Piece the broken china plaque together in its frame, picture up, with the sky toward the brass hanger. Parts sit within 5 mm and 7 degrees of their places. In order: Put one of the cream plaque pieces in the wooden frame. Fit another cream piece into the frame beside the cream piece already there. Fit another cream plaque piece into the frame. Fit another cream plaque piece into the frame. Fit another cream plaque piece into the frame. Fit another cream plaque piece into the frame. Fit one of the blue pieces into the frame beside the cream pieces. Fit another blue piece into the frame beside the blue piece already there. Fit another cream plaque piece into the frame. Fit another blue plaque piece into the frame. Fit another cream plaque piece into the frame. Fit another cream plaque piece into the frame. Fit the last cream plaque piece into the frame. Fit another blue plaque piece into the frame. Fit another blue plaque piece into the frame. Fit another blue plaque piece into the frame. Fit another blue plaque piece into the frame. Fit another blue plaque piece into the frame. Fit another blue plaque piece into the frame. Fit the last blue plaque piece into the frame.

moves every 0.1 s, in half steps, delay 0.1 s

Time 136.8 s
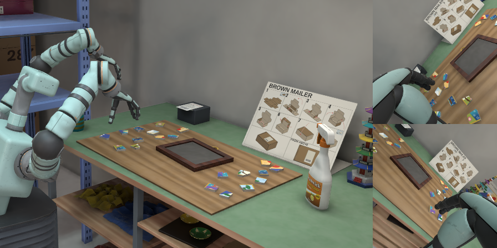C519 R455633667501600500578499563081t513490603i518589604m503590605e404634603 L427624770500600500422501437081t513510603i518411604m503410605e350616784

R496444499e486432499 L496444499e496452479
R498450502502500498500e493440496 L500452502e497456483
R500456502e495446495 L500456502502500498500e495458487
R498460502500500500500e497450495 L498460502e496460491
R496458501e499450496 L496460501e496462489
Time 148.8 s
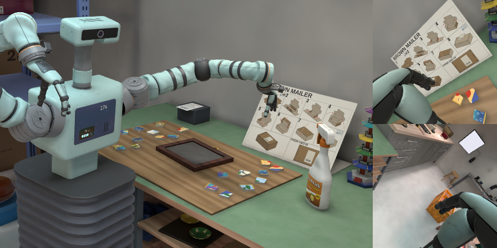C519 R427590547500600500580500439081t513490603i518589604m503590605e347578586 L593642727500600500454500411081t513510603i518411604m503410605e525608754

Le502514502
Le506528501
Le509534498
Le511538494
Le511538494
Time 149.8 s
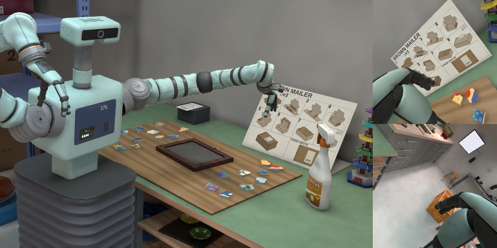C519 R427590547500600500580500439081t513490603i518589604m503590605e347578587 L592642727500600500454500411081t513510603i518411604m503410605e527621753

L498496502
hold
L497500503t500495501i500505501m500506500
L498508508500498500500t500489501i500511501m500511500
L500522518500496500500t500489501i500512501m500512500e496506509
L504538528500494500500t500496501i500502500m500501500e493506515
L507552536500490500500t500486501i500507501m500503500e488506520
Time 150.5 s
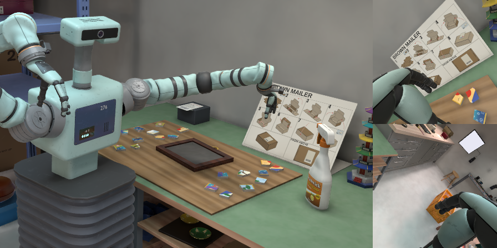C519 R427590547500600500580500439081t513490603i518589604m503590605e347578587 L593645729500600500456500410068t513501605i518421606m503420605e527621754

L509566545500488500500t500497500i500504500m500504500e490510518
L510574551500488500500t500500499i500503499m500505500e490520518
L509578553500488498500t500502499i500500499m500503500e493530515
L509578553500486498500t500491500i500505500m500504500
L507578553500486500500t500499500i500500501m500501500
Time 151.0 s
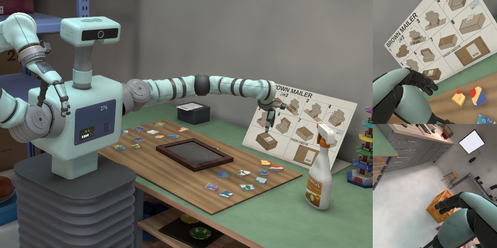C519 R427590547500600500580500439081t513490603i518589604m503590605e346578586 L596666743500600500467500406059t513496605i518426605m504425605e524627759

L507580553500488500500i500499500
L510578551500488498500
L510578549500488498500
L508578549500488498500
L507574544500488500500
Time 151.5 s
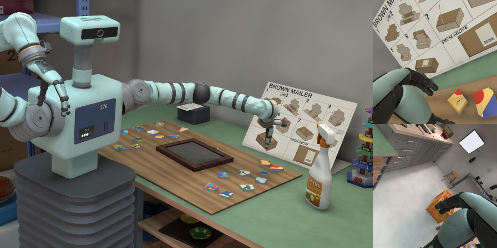C519 R427590547500600500580500439081t513490603i518589604m503590605e347578586 L599690757500600500479500402057t513495605i518426605m504426605e524638758

L506564538500490500500
L504550528500494498500
L501534515500496498500
L498520508
hold
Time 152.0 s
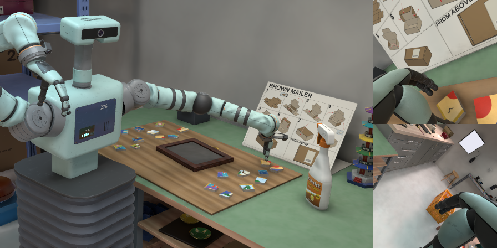C519 R427590547500600500580500439081t513490603i518589604m503590605e347578586 L601704765500600500486500401057t513495605i518426605m504426605e525644754

hold
hold
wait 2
L498496498
hold
hold
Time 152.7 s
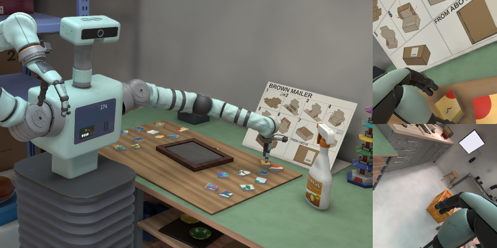C519 R427590547500600500580500439081t513490603i518589604m503590605e347578586 L601705765500600500486500401057t513495605i518426605m504426605e525645754

L498496500
hold
L498498500
L498508498
L498518498
L498522498
L498520500
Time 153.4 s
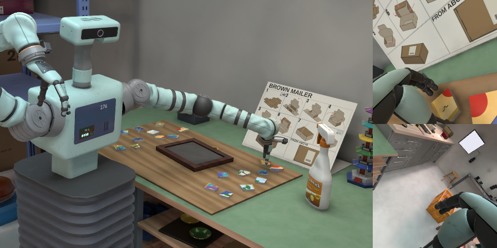C519 R427590547500600500580500439081t513490603i518589604m503590605e347578586 L601708765500600500486500401057t513495605i518426605m504426605e525646752

L498514500
L498506502
hold
hold
hold
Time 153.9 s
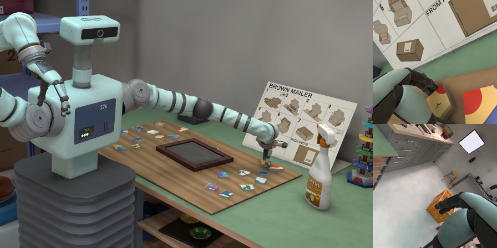C519 R427590547500600500580500439081t513490603i518589604m503590605e347578586 L601712765500600500486500401057t513495605i518426605m504426605e526648750

L498496500t500499500i500503500m500503500
Lt500493500i500508500m500508500
L498494500t500489500i500512500m500512500
Lt500490500i500505500m500505500
Lt500502500i500505500m500502500
Lt500499500i500502500
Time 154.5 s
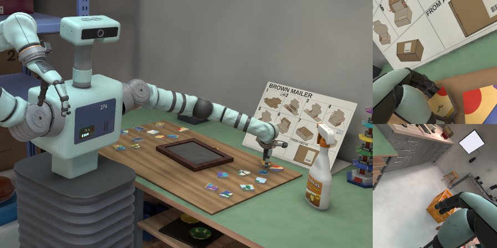C519 R427590547500600500580500439081t513490603i518589604m503590605e347578586 L601711764500600500486500401044t513490605i518434605m504433606e526648751

Lt500494499i500505499m500503499
L498486500t501487498i500506499m500504499
L496476499500502498500t501488498i500505499
L496476501500508498500t501488498i500507499m500505499
L494480501500516500500t500489499
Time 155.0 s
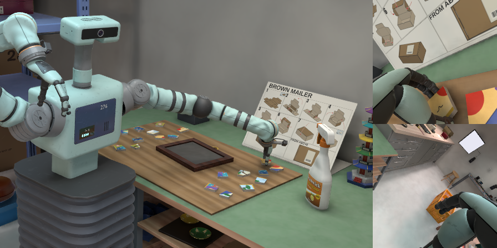C519 R427590547500600500580500439081t513490603i518589604m503590605e347578586 L601708764501600500483500401042t513489604i518435605m504434605e525646754

L494482501500524500500
L491484502500532500500
L489486502500536502500
L488486499500538502500
L488488499498538500500
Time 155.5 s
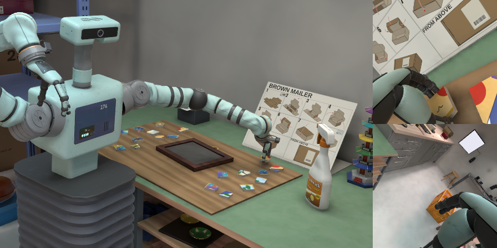C519 R427590547500600500580500439081t513490603i518589604m503590605e347578586 L600705765500600501458500409042t513489604i518435605m504434605e520642763

L489490502498538500500
L489490504500538500500
L487490501500536500500
L487490501500536500500
L487490501498538500500
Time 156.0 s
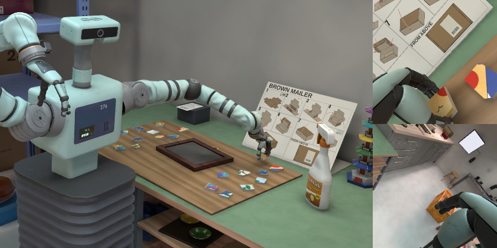C519 R427590547500600500580500439081t513490603i518589604m503590605e347578586 L597703765500600501426501433042t513489604i518436605m504434605e513632773

L487492501498538500500
L487492501500538500500
L485492503500538500500
L485492503500536500500
L485492501500536500500
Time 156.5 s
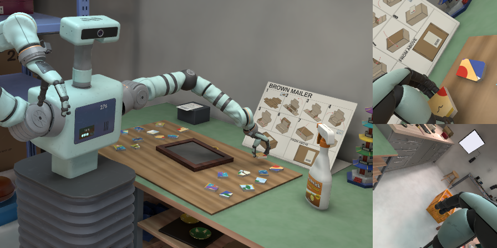C519 R427590547500600500580500439081t513490603i518589604m503590605e347578586 L594702765500600500408500461042t513489604i518436605m504434605e509625777

L485494501498538500500
L485492503498538500500
L483492503500538502500
L482494500500538502500
L484494501500538500500
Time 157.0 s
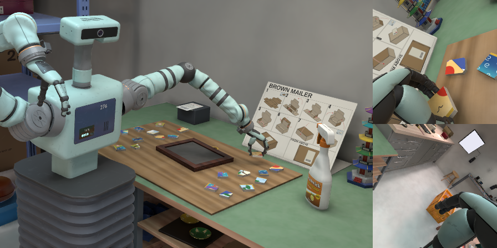C519 R427590547500600500580500439081t513490603i518589604m503590605e347578586 L590701766500600500400500497042t513489604i518436605m504434605e507617778

L483494503500538500500
L483496503500538500500
L482496500500538500500t502488499i499507499
L482494500500538500500
L481494502500538500500e469542528
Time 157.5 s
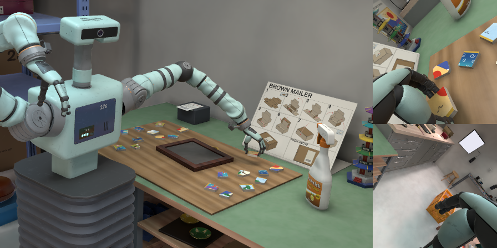C519 R427590547500600500580500439081t513490603i518589604m503590605e347578586 L585701766500600500406500535042t513489605i518435605m504434605e503618781

L481494502500540498500e469558530
L481494502500538498500e472560525
L481494502500538500500e481550514
L479496502498538500500t499489498e492538507
L480496500498538500500e493538503
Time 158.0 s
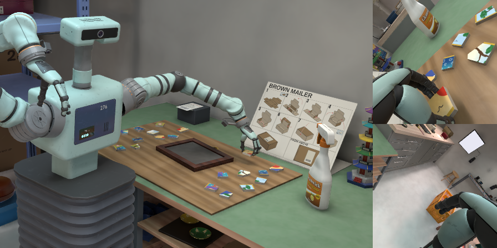C519 R427590547500600500580500439081t513490603i518589604m503590605e347578586 L580701767500600500426500567042t514489605i517435605m504435605e496632787

L480494500500538500500e494540501
L479494502502538502500e499534496
L479496502502536502500e506532493
L479496502500536500500e506526493
L477496501500538500500e508518491
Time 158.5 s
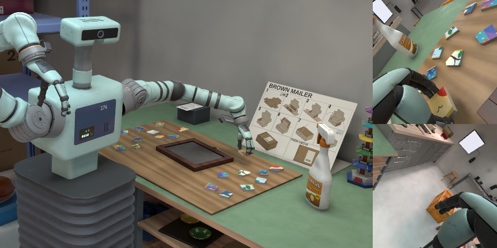C519 R427590547500600500580500439081t513490603i518589604m503590605e347578586 L576700767500600500451500587042t513489604i517436605m504435605e496640786

L477496501502538500500e512518490
L477496501504538501500e508520490
L477496501504538501500
L475496501503536503500
L475496501503536503500
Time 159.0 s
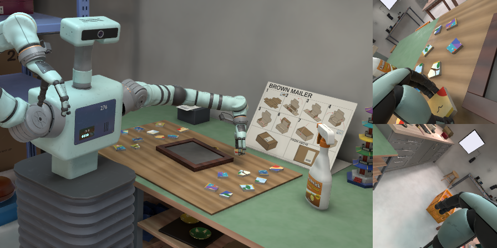C519 R427590547500600500580500439081t513490603i518589604m503590605e347578586 L570700768500600502486498599042t513489604i517436605m504435605e498645784

L475496501504538501500
L475496501504538499500
L475496501504538499500
L473498502504538501500
L473498502504536501500
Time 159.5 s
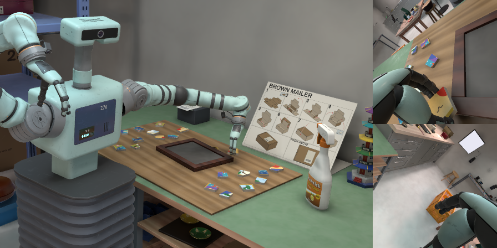C519 R427590547500600500580500439081t513490603i518589604m503590605e347578586 L563701769502600506526494596042t513489604i517436605m504435605e500644783

L473496500504536499500
L473498500502538498500
L473498502502538498500
L471498502502536498500
L471498502502536498500
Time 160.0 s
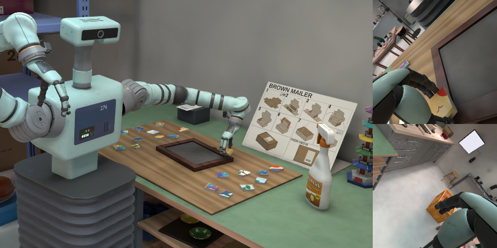C519 R427590547500600500580500439081t513490603i518589604m503590605e347578586 L557701769506600507555491583042t513489604i517436605m504435605e499644784

L471500504502538498500
L471500502502538498500
L473502502502534500500
L475504503500530500500
L481504502500522500500
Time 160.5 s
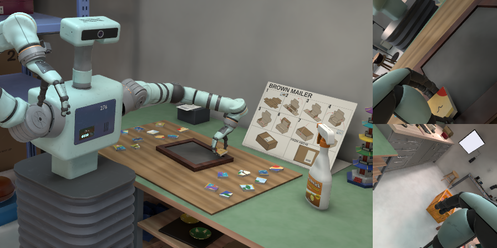C519 R427590547500600500580500439081t513490603i518589604m503590605e347578586 L549702770510599506581489557042t513489604i517436605m504435605e496643786

L487504501500514500500
L494502499500508500500
hold
L498496500
hold
hold
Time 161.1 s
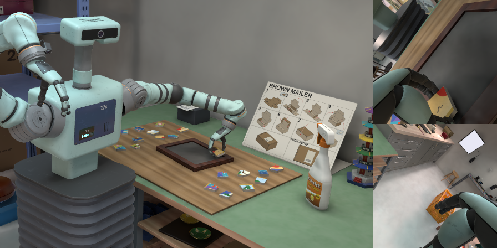C519 R427590547500600500580500439081t513490603i518589604m503590605e347578586 L547703770510599506585489551042t513489604i517436605m504435605e495643786

L498498502500504500500
L498500502500508500500
L496504501
L496508499
L498508500
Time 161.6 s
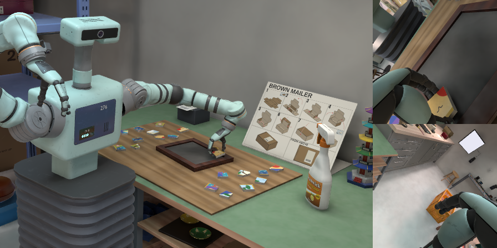C519 R427590547500600500580500439081t513490603i518589604m503590605e347578586 L547705771510599505587489548042t513489604i517436605m504435605e495645786

L500508500
L500504500
L500502500
hold
L500498500t500491500i500505500m500503500
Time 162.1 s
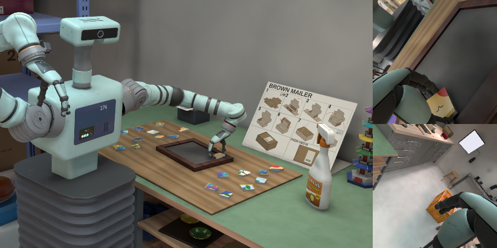C519 R427590547500600500580500439081t513490603i518589604m503590605e347578586 L547707771510599505587489548042t513489604i517436605m504435605e496646785

Lt500497500i500502500m500501500
Lt500501500i500499500m500499500
Lt500501500i500499500m500499500
Lt500502500i500498500m500498500
Lt500502500i500497500m500498500
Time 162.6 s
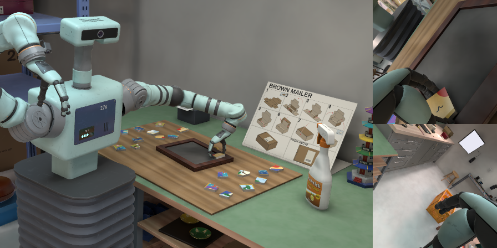C519 R427590547500600500580500439081t513490603i518589604m503590605e347578586 L548707771510599505587489548045t512491604i517434605m504433605e496646785

Lt500502500m500497500
Lt500501500i500497500
hold
L502496502t500499500m500499500
L507496506i500499500
hold
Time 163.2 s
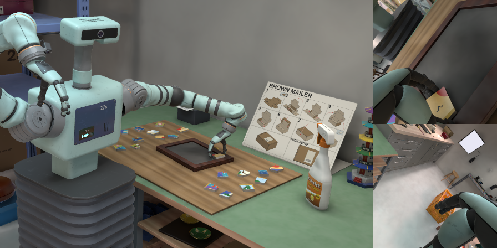C519 R427590547500600500580500439081t513490603i518589604m503590605e347578586 L548707771510599505587489548050t512493604i518430605m504430605e496646785

L502496500
hold
hold
L496490499
L495482497
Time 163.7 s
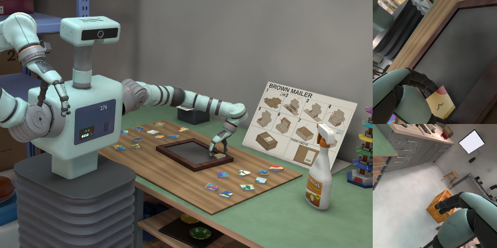C519 R427590547500600500580500439081t513490603i518589604m503590605e347578586 L549707771510599505587489548050t512492604i518430605m504430605e497646785

L495474497500502500500
L496470499500504500500t500502500i500497500m500497500
L496472501500510502500t500505500i500495500m500495500
L497474497497518503500i500495500m500495500
L497478497496524507500
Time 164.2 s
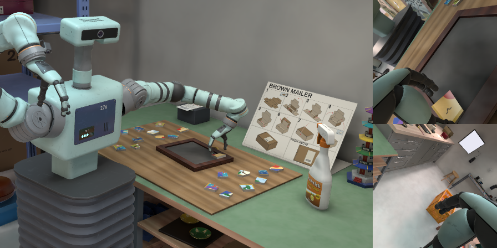C519 R427590547500600500580500439081t513490603i518589604m503590605e347578586 L548700771509600504591490541058t512496604i518426605m504426605e497640786

L497482497496530511500
L497486497498534512500
L495488497498534510500e523472487
L495490497498536508500e519464488
L493492496499536504500e509478494
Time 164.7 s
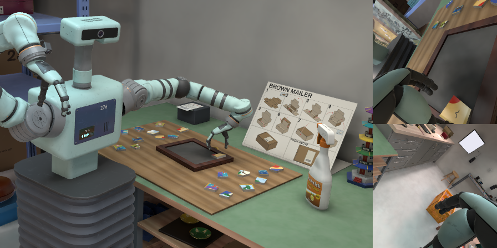C519 R427590547500600500580500439081t513490603i518589604m503590605e347578586 L547697770500600500599500511060t512497604i518424605m504424605e503633782

L493496494499536504500e512490492
L495498495500536508500e515484487
L497498497503532513500
Re500500502 L495502495505530517500e527494477
L497504495503528517500
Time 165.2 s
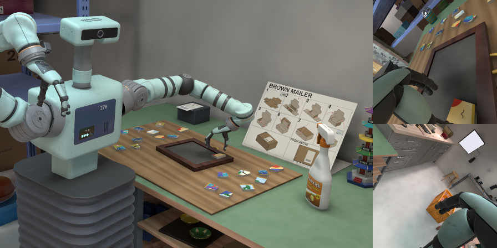C519 R427590547500600500580500439081t513490603i518589604m503590605e347578586 L546698769492600502598509481060t512497604i518424605m504424605e507631779

L497504497503524513500e520498482
L495508497503516507500
L496508499502510502500
L496504501
L498500500500502500500
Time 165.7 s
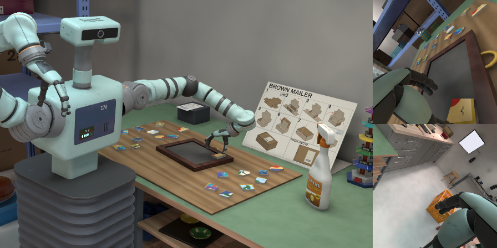C519 R427590547500600500580500439081t513490603i518589604m503590605e347578587 L545700768484598507592518465060t512497604i518424605m504424605e511632776

L498498500
hold
L498498500
L500506502
L500514502e505508495
L500516500e503504495
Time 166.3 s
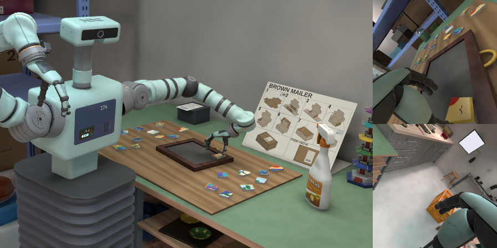C519 R427590547500600500580500439081t513490603i518589604m503590605e347578587 L545701768484598507592518465060t512497604i518424605m504424605e511633775

L500510500
L498504502
L495500503
L493498505
L492496507
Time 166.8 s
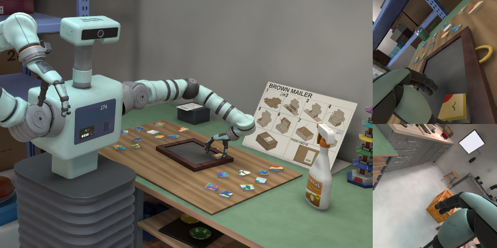C519 R427590547500600500580500439081t513490603i518589604m503590605e347578587 L545705769483598507592518465060t512497604i518424605m504424605e512634775

L492496507
L493496505
hold
hold
hold
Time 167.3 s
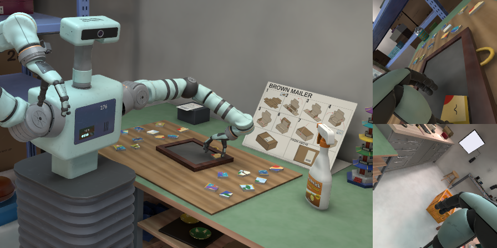C519 R427590547500600500580500439081t513490603i518589604m503590605e347578587 L544704770484598507592518465060t512497604i518424605m504424605e511633775

L498494498
L502492498500502500500
L507492508499510496500
L511492517496518491500
L514496519494522489500
L514500519494522489500
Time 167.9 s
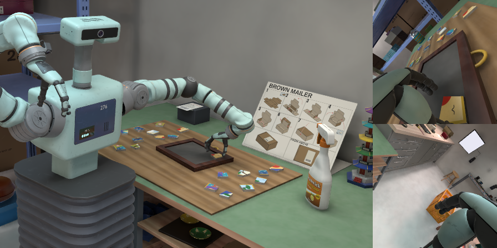C519 R427590547500600500580500439081t513490603i518589604m503590605e347578587 L547703772488599506589513456060t512497604i518424605m504424605e509633777

L506504511491514484500
L499508504488504479500
L495510503488500479500
L495508503488500479500
L500502498
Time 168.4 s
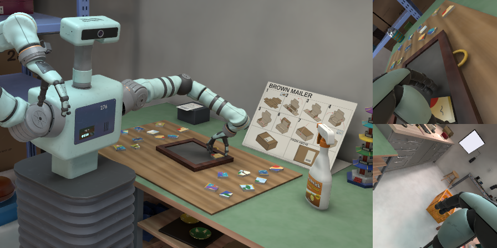C519 R427590547500600500580500439081t513490603i518589604m503590605e347578587 L549706774505600497585494448060t512497604i518424605m504424605e502631783

L505498495497500495500
L507498495
L505496497500500500500
L500496498
hold
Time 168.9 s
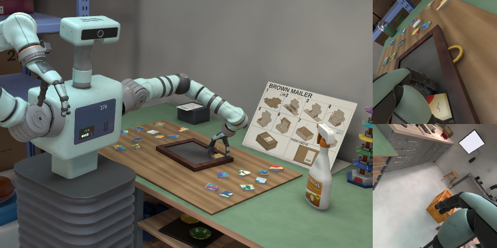C519 R427590547500600500580500439081t513490603i518589604m503590605e347578587 L550707773509599494585489448060t512497604i518424605m504424605e503631783

hold
L496490501
L496482501
L496478501
L493476505500496500500t501496500i500502500m500503500
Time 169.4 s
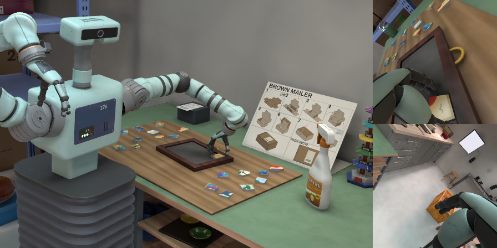C519 R427590547500600500580500439081t513490603i518589604m503590605e347578587 L550704773509599494585489448060t512497604i518424605m504424605e502628783

L486478509500490500500t501494500i500504500m500505500
L478482516500482500500i500505500m500505500
L468486524500474502500t500495500i500505500m500505500
L463488531502468502500t500496500i500505500m500505500
L458490532501464504500t500498500i500501500m500501500
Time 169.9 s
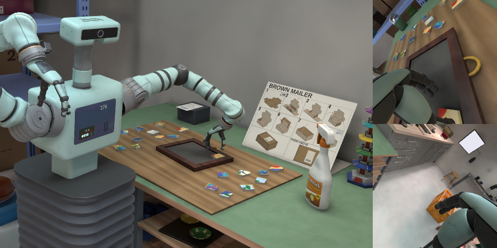C519 R427590547500600500580500439081t513490603i518589604m503590605e347578587 L545701778510599496592490463048t513491604i518430605m504430605e500622784

L458490532501464506500t500494500i500503500m500502500
L458492532501464506500t500499500i500501500m500501500e469506520
L458494534501464506500t500495500i500504500m500503500e464522525
L460496534501464506500t500502500i500501500m500501500e462530525
L460496534501462506500e465526521
